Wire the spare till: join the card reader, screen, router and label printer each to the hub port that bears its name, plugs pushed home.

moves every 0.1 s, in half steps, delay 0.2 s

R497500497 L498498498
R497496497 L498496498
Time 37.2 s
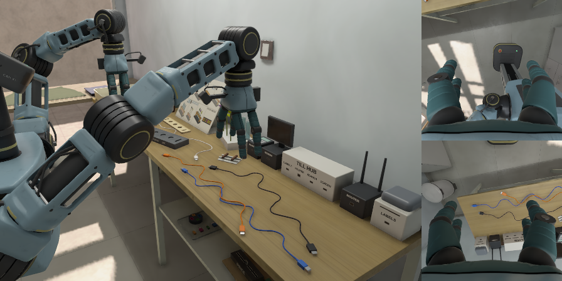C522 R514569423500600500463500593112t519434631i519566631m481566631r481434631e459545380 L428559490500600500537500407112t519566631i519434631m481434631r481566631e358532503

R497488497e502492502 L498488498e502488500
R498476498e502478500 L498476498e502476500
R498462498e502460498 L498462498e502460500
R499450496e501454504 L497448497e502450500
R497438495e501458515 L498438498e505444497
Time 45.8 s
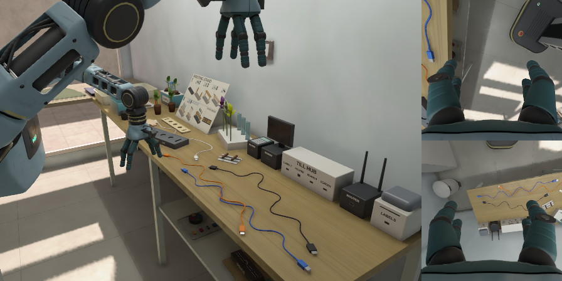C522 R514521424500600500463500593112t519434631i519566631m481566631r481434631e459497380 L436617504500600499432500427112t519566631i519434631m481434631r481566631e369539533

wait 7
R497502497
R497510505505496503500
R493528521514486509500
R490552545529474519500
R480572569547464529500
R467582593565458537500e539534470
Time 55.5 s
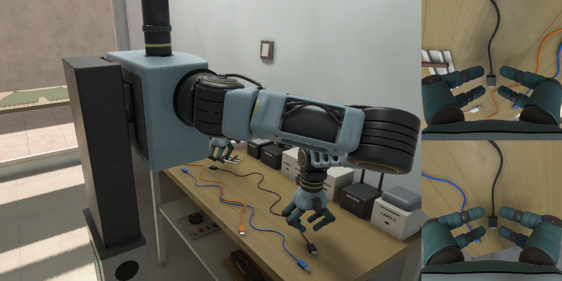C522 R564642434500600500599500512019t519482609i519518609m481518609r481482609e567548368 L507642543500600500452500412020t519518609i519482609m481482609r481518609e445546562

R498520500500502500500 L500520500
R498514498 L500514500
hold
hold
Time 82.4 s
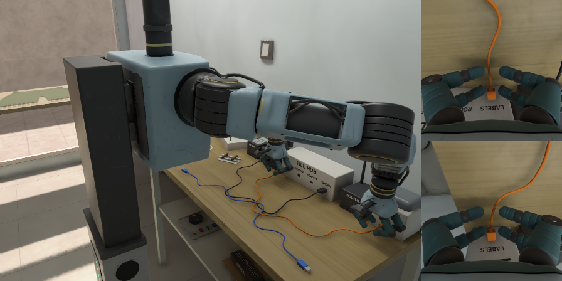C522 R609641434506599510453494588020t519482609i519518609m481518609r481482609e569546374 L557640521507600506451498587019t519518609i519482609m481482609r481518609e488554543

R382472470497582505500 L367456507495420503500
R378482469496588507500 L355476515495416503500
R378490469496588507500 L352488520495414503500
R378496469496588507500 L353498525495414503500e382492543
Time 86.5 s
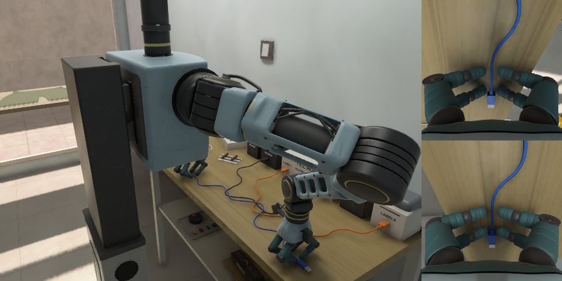C522 R551652418500600500589500546011t519486609i519514609m481514609r481486609e560552356 L477652533500600500426500433012t519514609i519486609m481486609r481514609e422550558

Rt500505500 Lt500495500i500505500m500505500r500495500
Rt500505500i500495500m500496500r500504500 Lt500495500i500505500m500505500r500495500
Rt500505501i500495501m500496501r500504501 Lt500495500i500505500m500505500r500495500
Rt500505500m500501500r500499500 Lt500495500i500505500m500499500r500501500
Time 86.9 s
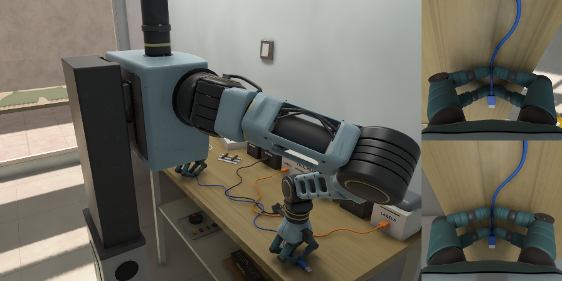C522 R551652418500600500589500546000t519492609i519509609m481510609r481491609e560553356 L477652534500600500426500433000t519508609i519491609m481491609r481509609e422550558

Rt500505500i500495500m500501500r500499500 Lt500495500i500505500
Rt500506499i500494499 Lt500495500i500505500
Rt500501498i500498498m500498499r500502499 Lt500499499i500502499m500502499r500498499
Rt500503497i500495496m500495498r500505498 Lt500497497i500505496m500506497r500495497
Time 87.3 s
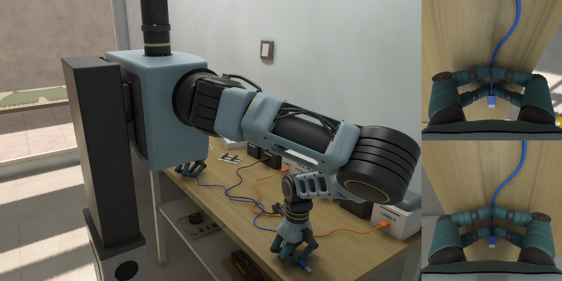C522 R551652418500600500589500546000t519495611i519508611m481510609r481490609e560552356 L477652533500600500426500433000t519505610i519492610m481490609r481510609e422550558

Rt500505495i500492494m500493496r500507496 Lt500496496i500508494m500508496r500492496
Rm500493495r500507495 Lt500496497i500506496m500506497r500494497
Rt500504497i500494496m500496497r500504497 Lt500497498i500505497m500504498r500496498
Ri500494497m500496498
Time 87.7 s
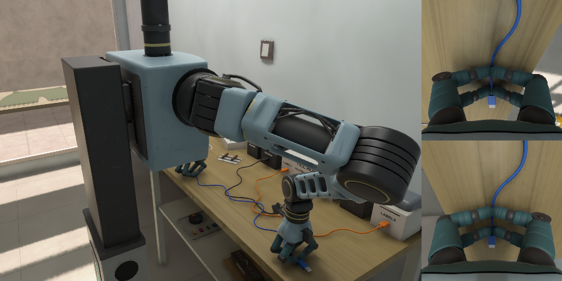C522 R551652418500600500589500546000t519495609i519507609m481508609r481492609e560552356 L477652534500600500426500433000t519505609i519493609m481492609r481508609e422550558

Rr500504498
hold
hold
hold
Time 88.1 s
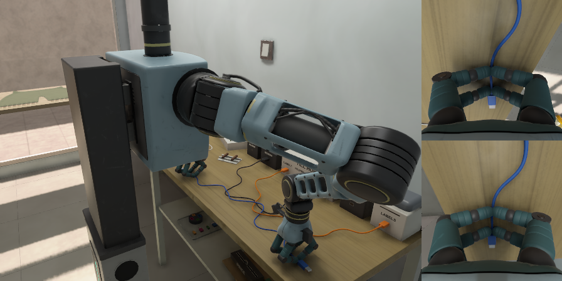C522 R551652418500600500589500546000t519495609i519507610m481508609r481492609e560552356 L477652534500600500426500433000t519505609i519493609m481492609r481508609e422550558

hold
R498490500500498500500 L498488498500504500500
R500476500500492500500 L503472497500510500500
R503456503500478500500 L516444491500524500500
R507440508500462500500 L534424485500542500500
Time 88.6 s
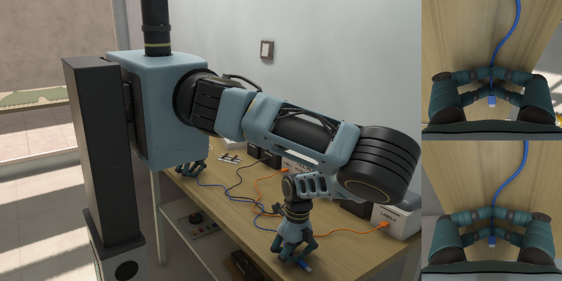C522 R551651418500600500588500547000t519495610i519507610m481508609r481492609e560552355 L477650533500600500424500435000t519505609i519492609m481492609r481508609e421549558

R517430516500450500500e503464495 L559418472500556500500
R526428528500442500500e509466506 L584424463498564500500e569494520
R540434540500438500500 L604442458498568500500
R548446550500436500500 L615456454498570500500
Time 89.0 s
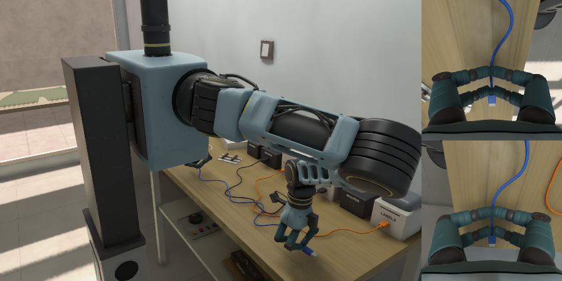C522 R554639420500600500572500569000t519495610i519507610m481508609r481492609e560547354 L486637529500600500409500459000t519505609i519492609m481492609r481508609e425547559

R555460555500438500500 L620470451498570500500
R556472560500438500500 L620478447498570500500
R558484560500438500500 L620488447498570500500
R560490563500436500500 L620492447498568498500
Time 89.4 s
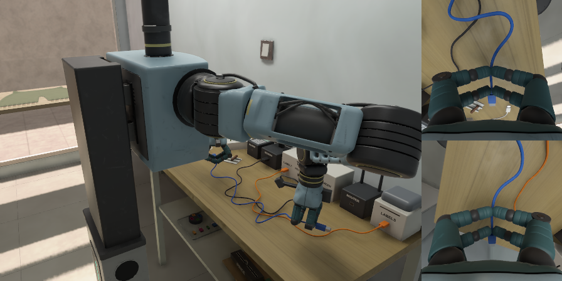C522 R563632430499600500541500591000t519495610i519507610m481508609r481492609e564543361 L507631522499600498400499501000t519505609i519492609m481492609r481508609e448548561

R562498563500436500500e528492570 L620498449498568498500e628504461
R562504563500436500500e524496575 L622502451498568498500e622506451
R562512561502438498500 L623508456498570500500e615508442
R561520559502438498500 L622516458498570500500e607518432
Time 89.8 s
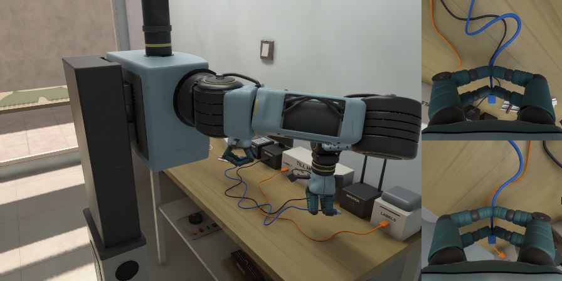C522 R576631442499600499499501600000t519495610i519507610m481508609r481492609e569542373 L531631512498600498411499546000t519505609i519492609m481492609r481508609e471549555

R560530554502438498500 L621526463498568500500e599524422
R557538549500438498500 L617536471498566498500
R552546544500446498500 L604548482498558498500
R543550536500456498500 L586554492500548498500
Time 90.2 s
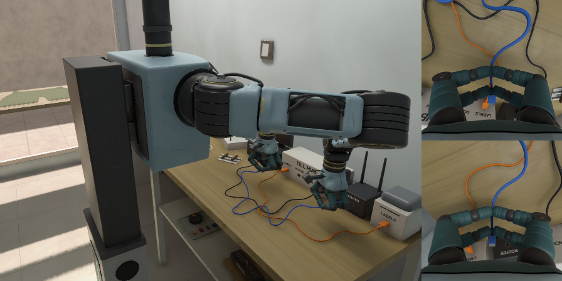C522 R587637452499600499463500593000t519495610i519507610m481508609r481492609e571545385 L552636505496600497437499578000t519505609i519492609m481492609r481508609e489553542

R530544523500474498500 L559550503501530496500
R519534515 L533540507
R509518506500496498500 L512524509501504496500
hold
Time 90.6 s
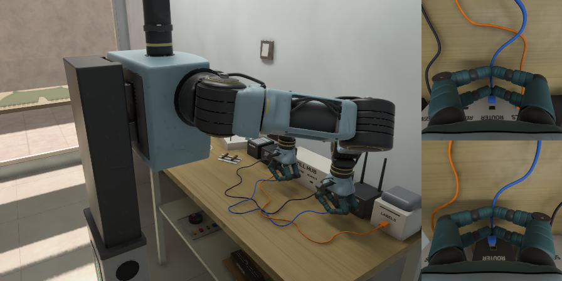C522 R592644456499600499449500586000t519495610i519507610m481508609r481492609e571550393 L563644505496600498452500588000t519505609i519492609m481492609r481508609e497559530

hold
hold
hold
hold
hold
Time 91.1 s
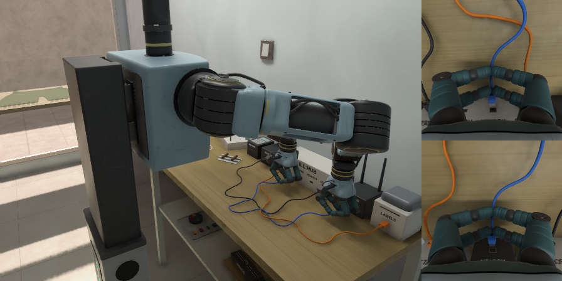C522 R593645456499600499449500586000t519495610i519507610m481508609r481492609e571551394 L563645505497600498452500588000t519505609i519492609m481492609r481508609e498560529

R496498501
L496498501
hold
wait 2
R503500503503500495500 L499500504506500493500
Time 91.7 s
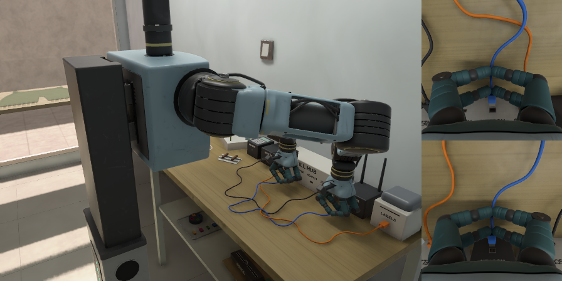C522 R592645456499600499449500586000t519495610i519507610m481508609r481492609e571551394 L563645506497600498452500588000t519505609i519492609m481492609r481508609e497560529

R508500508506502491500 L503502505511500486500
R510500510508502490500 L507502508511500486500
R508500508 L507500506508500490500
R505500505503500495500
hold
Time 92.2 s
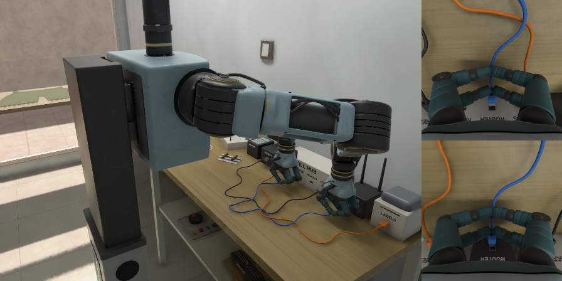C522 R594645458504600502449500586000t519495610i519507610m481508609r481492609e571551393 L564645507503600503452498588000t519505609i519492609m481492609r481508609e497559530

L498498502500500498500
hold
R496498499
hold
